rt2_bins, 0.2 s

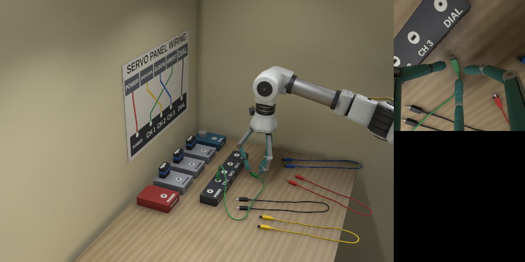R 585 -601 794, 2 0 -100, -100 -6 -2, 30, tips 0 -33 200, 14 8 199, -14 7 199. Base. Camera 503 700 1587, 19 -87 -46, -97 -22 1

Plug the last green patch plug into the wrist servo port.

0 128 130 128 128 128 72 211 128 128 128 128 128 128 128 128 128 128 128 128
